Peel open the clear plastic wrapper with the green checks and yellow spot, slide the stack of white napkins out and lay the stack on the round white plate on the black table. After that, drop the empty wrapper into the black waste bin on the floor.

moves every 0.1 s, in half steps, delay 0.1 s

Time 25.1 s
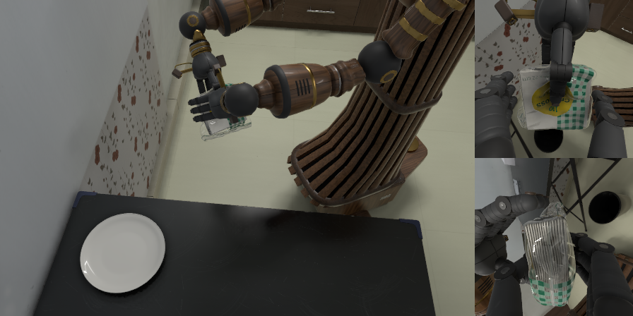C555 R488707449532554422480584551029t500477644i523522646m500524647r477523646e546658529 L489702445475573563593500537126t500573645i523429646m500429646r477429647e585658437

L517468465500504508500
L521470463501506515500
L515482476500504510500
hold
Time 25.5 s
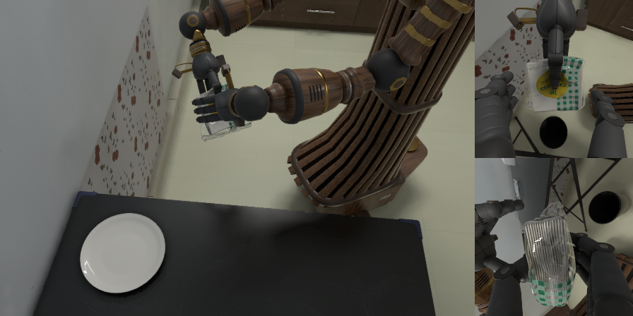C555 R488707449532555422480584551029t500477644i523522646m500524647r477523646e546658529 L493696438471571564593506535126t500573645i523429646m500429646r477429647e589659432

hold
hold
hold
hold
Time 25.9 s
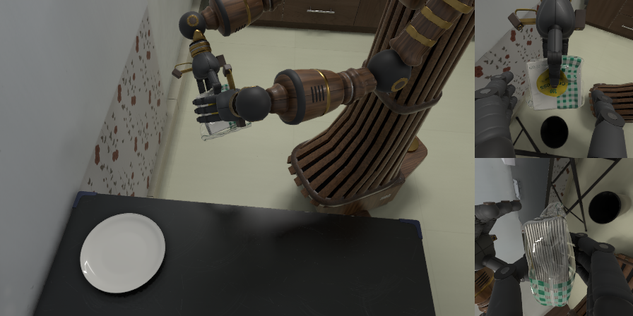C555 R488707449532554422480584551029t500477644i523522646m500524647r477523646e546658529 L493696438471571564594507535126t500573645i523429646m500429646r477429647e589659431

R502498498498500500500 L506492491501506515500t500495500i500506500m500506500r500505500
R502496500494500499500 L512486482501512529500t500488500i500513500m500513500r500512500
R504496501491500496500 L514486478501514535500i500512500m500512500r500512500
R506496499489500496500 L516488479501514535500t500491499i500512500m500512500r500511500
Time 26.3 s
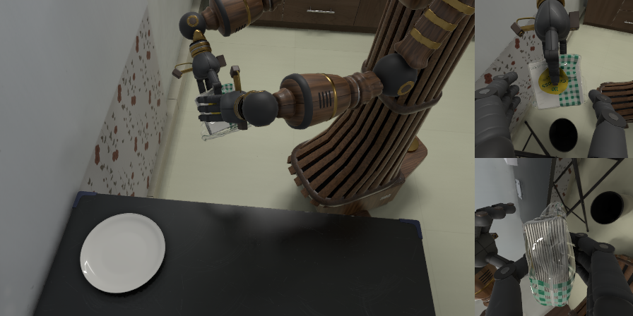C555 R489707449532552421480585548029t500477644i523522646m500524647r477523646e546658529 L494694435466567566594519529111t500566646i523438647m500438647r477438647e593660429

R506496499487500495500 L514488478502512533500t500494499i500512500m500512500r500511500
R506496499487500495500 L514488478502512533500t500494500i500512500m500512500r500512500
R504496499489500494500 L514490478502514533500t500493500i500512500m500512500r500512500
R504494499489500494500 L516490479502514533500t500492500i500512500m500512500r500512500
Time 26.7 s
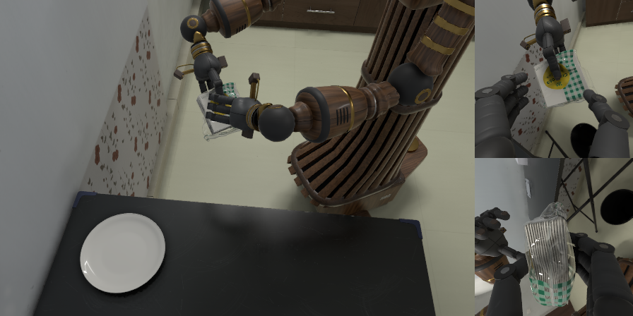C555 R490706448534543416484590540029t500477644i523522646m500524647r477523646e546658531 L497691430457556571588543520089t500558645i523452647m500452647r477451647e601662423

R506494499487500495500 L514490478501512535500t500491500i500511500m500511500r500511500
R506496499487500495500 L516494479501512535500t500490500i500505500m500505500r500505500
R506496499489500496500 L517496477502514533500t500489500i500504500m500504500r500504500
R506494499489500496500 L515496476502514533500t500489500
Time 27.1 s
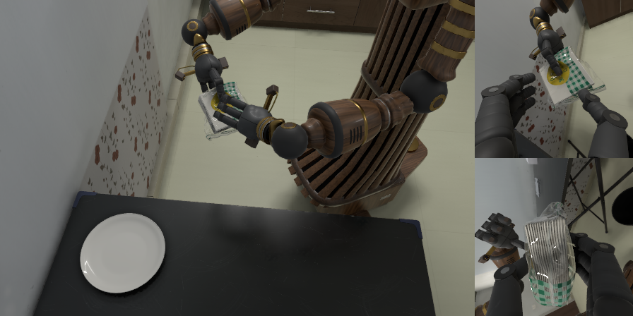C555 R491705448535534413488594531029t500477644i523522646m500524647r477523646e545658532 L500689426451543576576564512069t500549645i523462647m500462647r477462647e607662417

R507494497487500495500 L515496476502514533500t500495500i500501500m500501500r500501500
R504496499487500495500 L517500477502514533500i500503500m500503500r500504500
R504496499489500496500 L516504479501512535500t500497500i500501500m500501500r500501500
R504494499489500496500 L514506478501512535500i500501500m500501500r500501500
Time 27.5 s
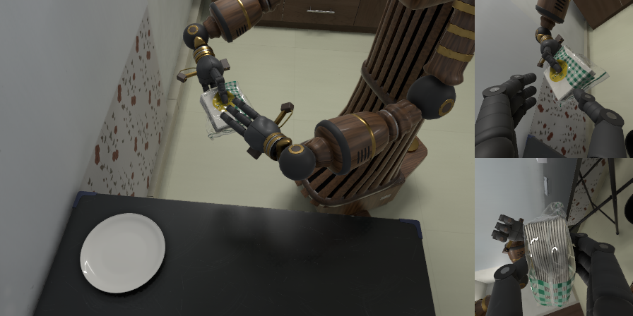C555 R492704447536524410491597522029t500477644i523522646m500524647r477523646e544657532 L504689420450530581558581506061t500542645i523464647m500464647r477464647e609660412

R506494499487500493500 L514512480500514533500t500491499i500504500m500504500r500503500
R506496499487500495500 L514516482500514533500t500499500i500501500m500501500r500501500
R505496497489500496500 L511522486502514533500t500498500i500499500m500499500r500499500
R505496497489500496500 L509524487500514533500
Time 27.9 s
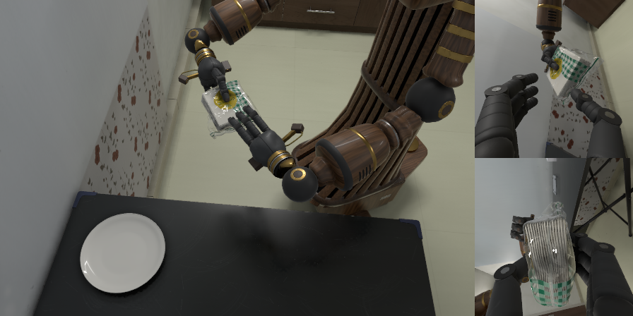C555 R494703447537513408495599512029t500477644i523522646m500524647r477523646e542656532 L507692416453515587533594502054t500538645i523466647m500466647r477465647e605658407

R507496497487500495500 L506526491500514533500
R506496499487500493500 L503526494500514533500
R504494499491500496500 L501524496501512529500
R504496499493500497500 L500520498500508522500
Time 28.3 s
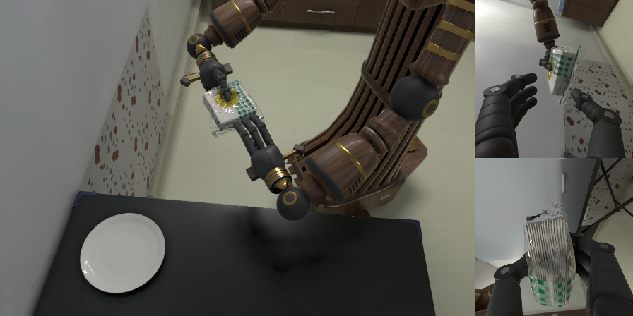C555 R495702446537504407498600504029t500477644i523522646m500524647r477523646e540655531 L508698414459503591509600500055t500537645i523464647m500464647r477464647e592653404

R504498499494500497500 L500514500499506516500
R504498501496500499500 L502508500500506512500
L502504500
R500498500498500500500
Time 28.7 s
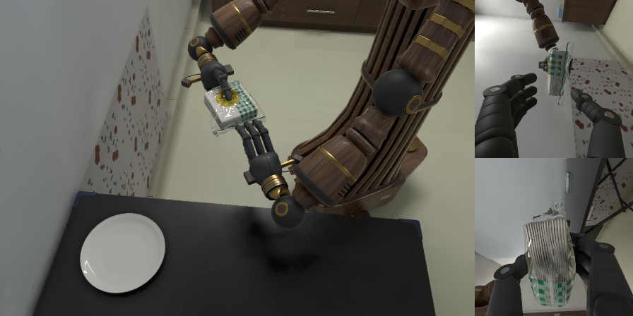C555 R495702446537501407500600500029t500477644i523522646m500524647r477523646e539655530 L508700414463499593500600501055t500537645i523464647m500464647r477464647e584648402

R500498500 L500500500
hold
Rt500513496i500492499m500491498r500491498 L500500502t500502500i500498500m500498500r500498500
R502500500498504498500t500516495i500491498m500489497r500490498 L497504516
R504500501496508497500 L492506531
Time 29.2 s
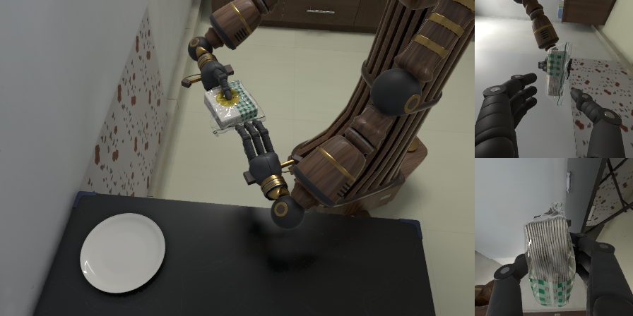C555 R495701446537500407500600500029t500477644i523522646m500524647r477523646e539654530 L508700414463500593500600500056t500537645i523464647m500464647r477464647e583647402

R504500501494510497500t500517494i500491497m500489497r500490497 L488506540
R504500501494512497500 L486504542
R504500499494510497500 L486504540
R504500499496508497500i500491498 L485500536
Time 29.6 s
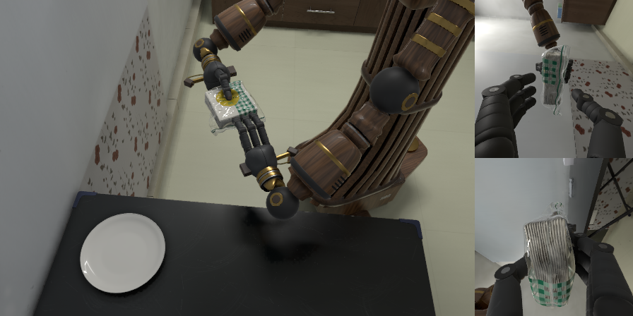C555 R496702446530495405502600496027t500478644i523521646m500523647r477522646e544657532 L505702423463500593500600500059t500539645i523463647m500463647r477462647e584651408

L490500522
L498500508
hold
hold
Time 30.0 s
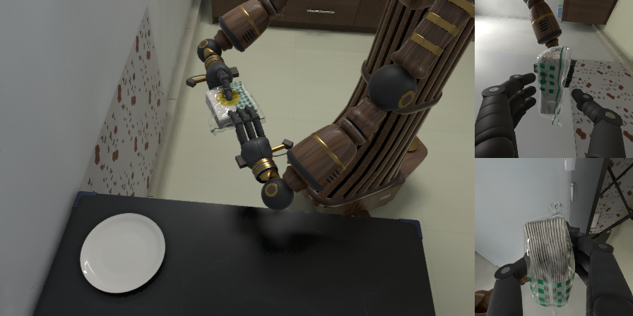C555 R496702446527494404503600495027t500478644i523521646m500523647r477522646e545658532 L503702427463500593500600500059t500539645i523463647m500463647r477462647e584652410

L499498506t500496500i500504500m500504500r500504500
L496498511t500488500i500512500m500512500r500512500
L496498511t500488500i500512500m500512500r500512500
L497498507t500488500i500512500m500512500r500512500
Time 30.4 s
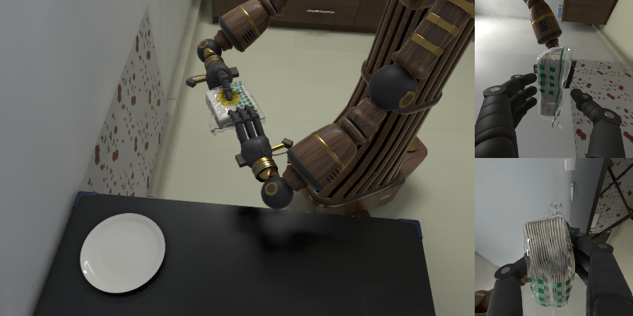C555 R496702446527494404503600495027t500478644i523521646m500523647r477522646e545658532 L503702429463500593500600500047t500533645i523469647m500469647r477469647e585652411

L499498504t500497499i500502499m500502499r500502499
Lt500493498i500504499m500504499r500504499
L500498502t500498500i500501500m500501500r500501500
Lt500493499i500504500m500504500r500504500
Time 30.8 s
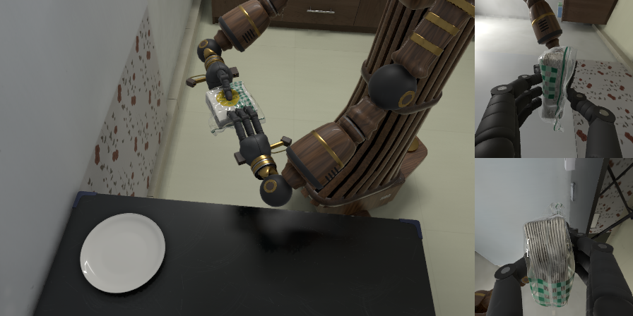C555 R496702446527494404503600495027t500478644i523521646m500523647r477522646e545658532 L502701429463500593500600500034t500526645i523475646m500475646r477475646e585653412

Lt500490497i500505499m500506499r500506499
L499500504t500488496i500507498m500507498r500507498
Lt500488496r500507498
L499500506t500490497i500506499
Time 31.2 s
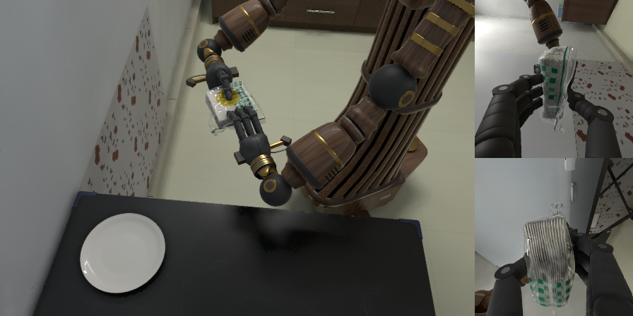C555 R496702446527494404503600495027t500478644i523521646m500523647r477522646e545658532 L502701430463500593500600500029t500523644i523477646m500477646r477477646e585653412

L498500508m500506499
L498500510
L495498513
L495498517
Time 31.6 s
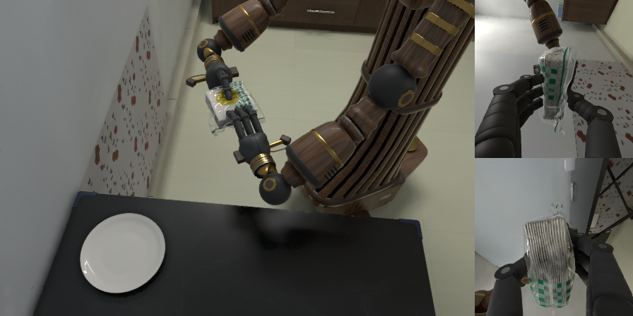C555 R496702446527495404503600495027t500478644i523521646m500523647r477522646e545658532 L502701431463500593500600500028t500522644i523478646m500477646r477478646e585653412

L494500519
L494500521
L491500525
R504496491 L491500527
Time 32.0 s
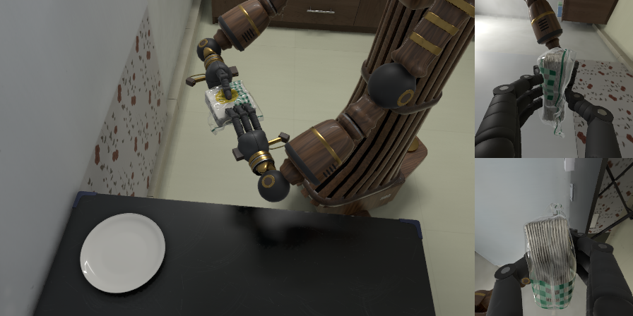C555 R496702447527495404503600495027t500478644i523521646m500523647r477522646e545658533 L501701433463500593500600500027t500522644i523478646m500477646r477478646e585654414

L491500527
Rr500490498 L491500527
hold
hold
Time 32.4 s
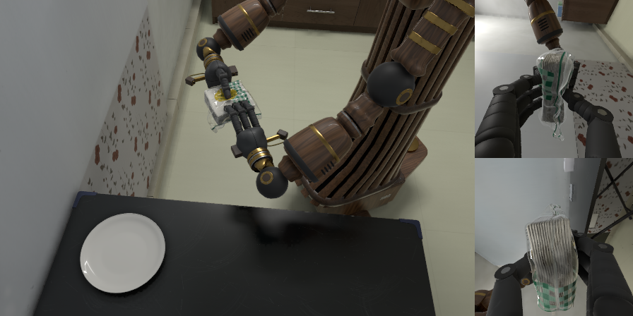C555 R495702448527495404503600496026t500479643i523521646m500523647r477522646e545658533 L500701435463500593500600500027t500521643i523477646m500477646r477477646e585654415

hold
L495502517t500493499i500505499m500506499
Lt500494499m500505499r500505499
L492502519t500495499i500504499
L492502521
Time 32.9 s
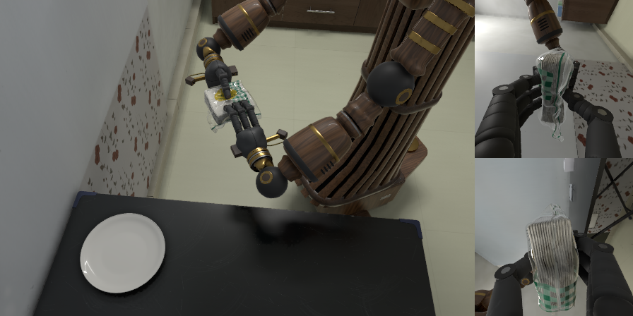C555 R495702448527495404503600496026t500480643i523522646m500523647r477523646e545658533 L500701435463500593500600500027t500521643i523477646m500477646r477477646e585654415

L493500523r500504499
L493500525t500495500r500504500
L493500523
L494500521
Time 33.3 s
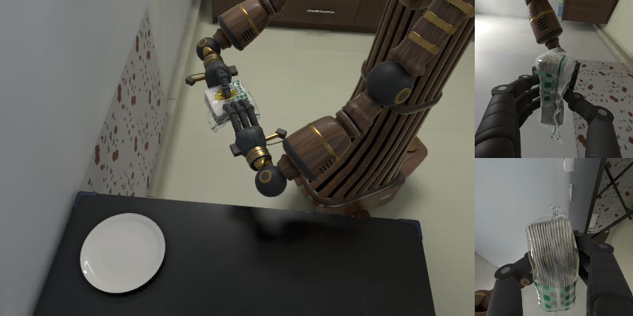C555 R495702448527495404503600496026t500480643i523522646m500523647r477523646e545658533 L500702436463500593500600500028t500522643i523476646m500476646r477476646e585654416

Lt500495499i500505500m500505499
hold
hold
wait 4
L498498508t500496499i500505499r500505499
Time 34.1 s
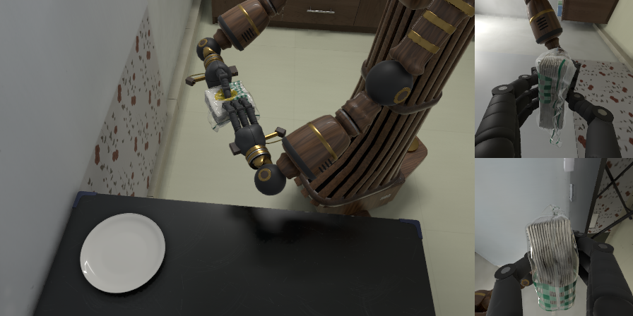C555 R495702447527495404503600496026t500480643i523522646m500523647r477523646e545658533 L499702437463500593500600500030t500522644i523475647m500475646r477475646e585654416

L502498498t500501500i500501499m500501500r500501500
L503498493t500509501i500495500m500494500r500495500
L504496491t500512501i500491500m500491500r500491500
L503496493t500511501i500492500m500492500r500492500
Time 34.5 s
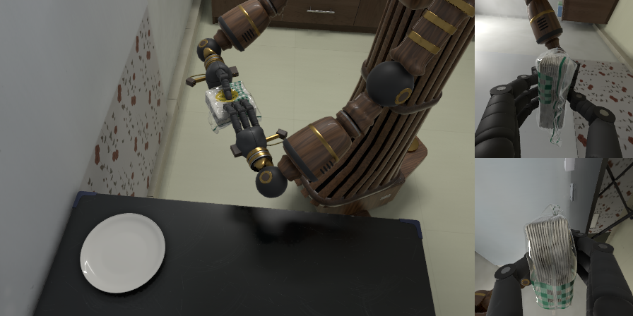C555 R496702446527494404503600495026t500479643i523522646m500523647r477523646e545658532 L500701435463500593500600500037t500527644i523472647m500472646r477472647e585654415

L503498493
L504498491t500504500m500498500
L507500485t500501500
R498502500502500500500 L509506473502500500500
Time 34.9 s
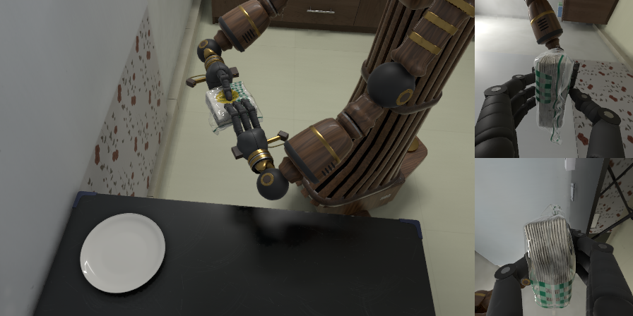C555 R496702446527494404503600495027t500478644i523521646m500523647r477522646e545658532 L501701433463500593500600500052t500536645i523466647m500466646r477466647e585654414

R498504500506500503500 L511512463506500503500
R496506499507500503500 L508512469506500503500
R496508499507500503500 L505506485e439446470
R496506499507500503500 L503500496e468470486
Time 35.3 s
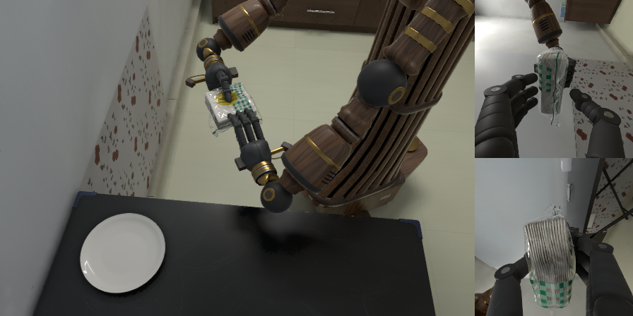C555 R495703445527499404501600499027t500478644i523521646m500523647r477522646e545658532 L503703427462496593498600504052t500536645i523466647m500466646r477466647e576646408

R498502500507500503500 L502498500500500500500e491490496
hold
L502498500
hold
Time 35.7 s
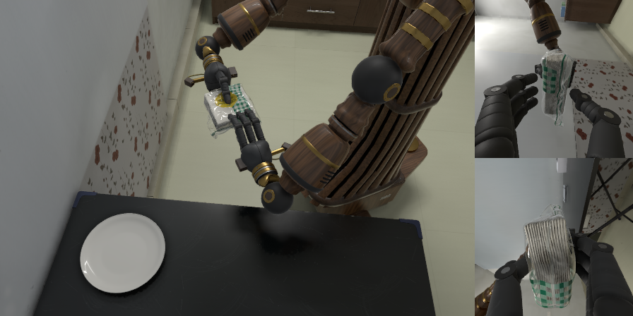C555 R495704445527503404499600503027t500478644i523521646m500523647r477522646e546658532 L503703427462496593498600504052t500536645i523466647m500466646r477466647e572642406

hold
R501494506 L498500498496500499500t500495500i500505500m500505500r500505500e531530510
R501488515 L500498498494500497500e563554521
R503486517 L509488504493500497500t500495500i500505500r500505500e577560525
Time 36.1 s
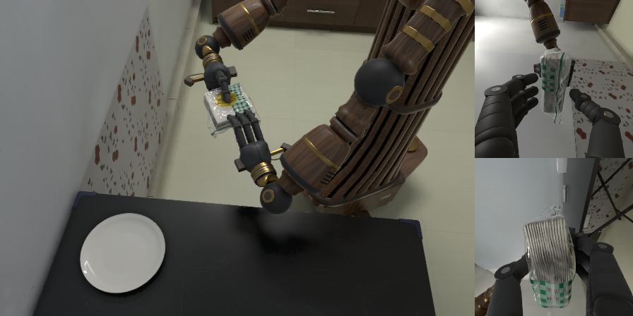C555 R495703446527503404500600503027t500478644i523521646m500523647r477522646e547658533 L503703426463498593499600502049t500534645i523467647m500468646r477468647e575644406

R505484517 L511480506491500496500t500495500i500505500m500505500r500505500e579552526
R503484517 L509478504483500495500t500495500i500505500m500505500r500505500e573542520
R501488516 L506482501477498493500t500496499i500502500m500502500r500502500e562530514
R498494510504500501500 L503488493477498491500t500497500i500502500m500502500r500502500
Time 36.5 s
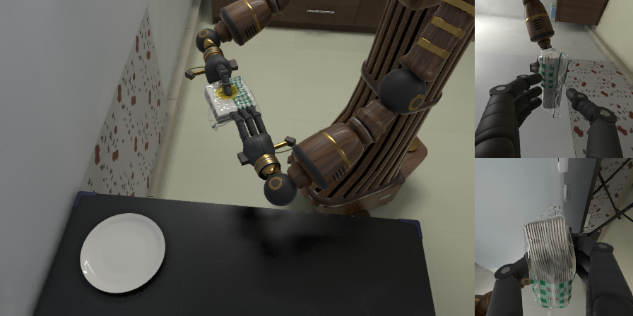C555 R495700450527503404499600503027t500478644i523521646m500523647r477522646e550661536 L505700427463510592503600491038t500529645i523473647m500474646r477473647e591656411

R498502502510500502500 L501498486479500492500t500495499i500503500m500502500r500503500
R495512495515500505500 L494512489483500495500t500499500i500501500m500501500r500501500
R492520490519500506500 L489522496487500495500
R489526486523502509500 L484528499491500496500
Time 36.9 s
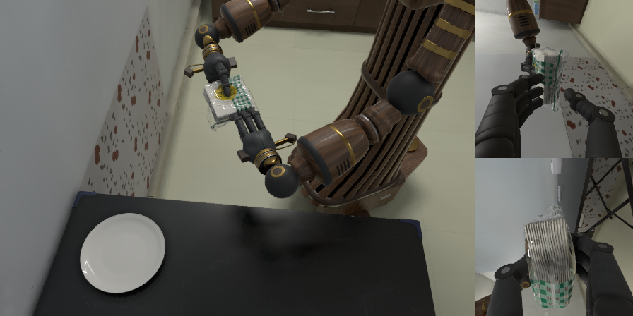C555 R494702450527512404497599512027t500478644i523521646m500523647r477522646e551661537 L504702425463525590509597476033t500526644i523475647m500475646r477475647e596657412

R489528484525502509500 L482532497491500494500
R489528482523500509500 L482534497489500496500
R490530480523500507500 L484534497489500496500
R492528480521502506500 L485532495491500496500
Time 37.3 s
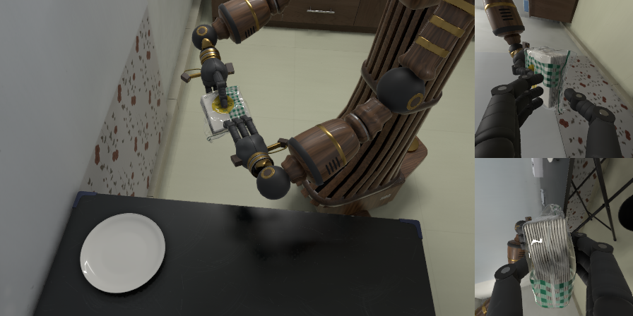C555 R492709446525530408491595529027t500478644i523521646m500523647r477522646e550660533 L500709424465533587512594469034t500526645i523475647m500475646r477475647e590655412

R495524483517502505500 L487526495493500497500
R496516487511500504500 L491520496494500497500
R498510491507500503500 L494512497
L498506500498500500500
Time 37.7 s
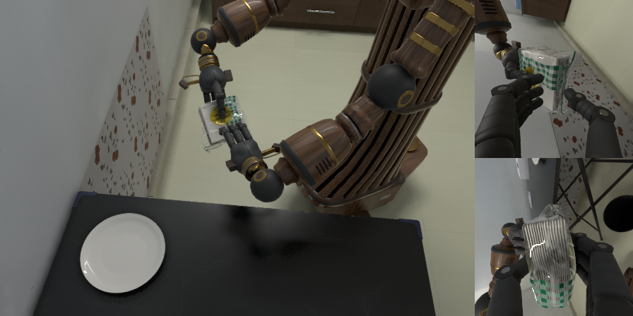C555 R490714443523541412488591539027t500478644i523521646m500523647r477522646e549659529 L498714423465538586514593465034t500526645i523475647m500475646r477475647e584652411

R500500498502500500500 L500502500
hold
hold
hold
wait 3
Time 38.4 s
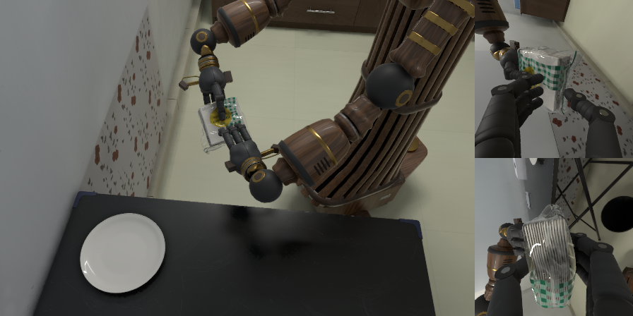C555 R490714442523543413487590541027t500478644i523521646m500523647r477522646e549658528 L498715423466538586514592465034t500526645i523475647m500475646r477475647e583651411

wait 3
L499502504506500503500t500496500i500505500m500504500r500505500
L498504510509500504500
L496504511509500504500t500496500i500505500m500504500r500505500
L496504511507500503500t500496500i500505500m500504500r500505500
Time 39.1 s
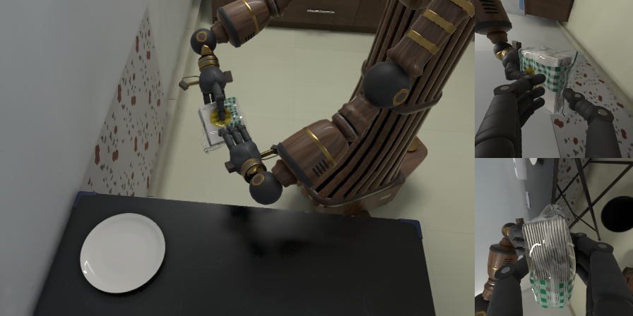C555 R490714442523543413487590541027t500478644i523521646m500523647r477522646e549658528 L497716424465534587513594469028t500523645i523478647m500478646r477479647e580650410

L496502511t500496500i500504500m500504500r500504500
L496500511502500500500t500498500i500501500m500501500r500501500
L498500510502500500500t500496499i500502499m500502499r500502499
L497498507504500501500t500490496i500505498m500505498r500506498
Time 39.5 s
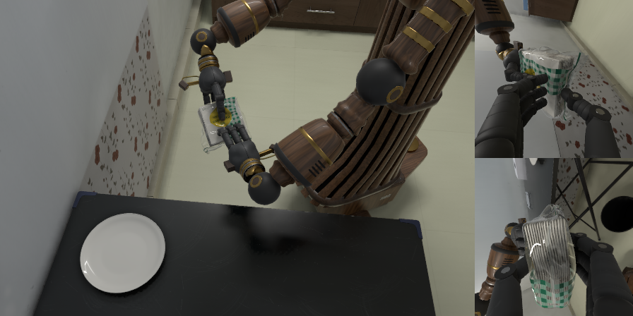C555 R490714442523543413487590541027t500478644i523521646m500523647r477522646e549658529 L496716427464531588511595472022t500520645i523482647m500481646r477482647e577647410

L499500506t500484494i500509497m500508498r500509497
hold
hold
Lt500490497
Lt500493498i500505499r500504499
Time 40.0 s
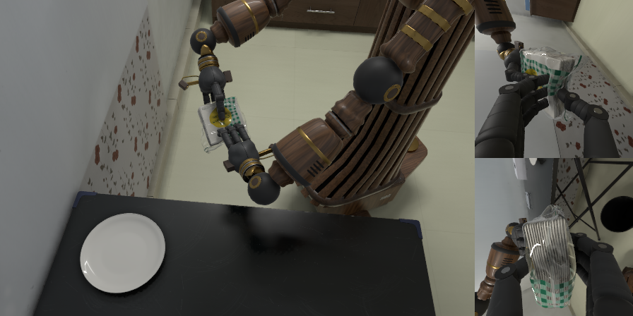C555 R490714443523543413487590541027t500478644i523521646m500523647r477522646e549658529 L496716427464529589511596473011t500514643i523486645m500486645r477487645e575646410

Lt500491497i500506499m500505499r500505499
L500498502t500489495i500507498m500506498r500506498
L500498500502500502500t500488495r500506498
L500498498t500488495i500507498m500506498r500506498
L501496496502500500500
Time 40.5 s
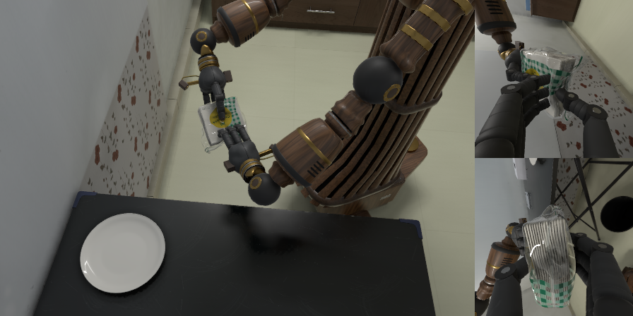C555 R490714443523543413487590541027t500478644i523521646m500523647r477522646e549658529 L496716427464528589511596474007t500511642i523488645m500487645r477489645e574645409

L503498496m500505499r500505499
L502498498t500492497i500506498m500505499
Lt500492497m500505499r500505499
L502498500
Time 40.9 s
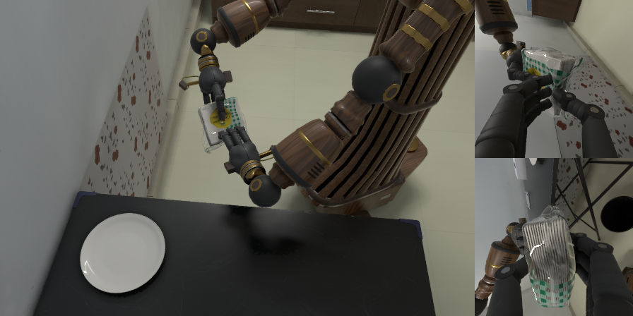C555 R490714442523543413487590541027t500478644i523521646m500523647r477522646e549658529 L496716426464528589511596474000t500507641i523491645m500490645r477492644e573644408

Li500505499m500506498
L500498500t500492497r500504499
hold
Li500505499m500507498r500504499
Lt500492497
Li500505498
Lt500491496i500505498m500508497r500504499
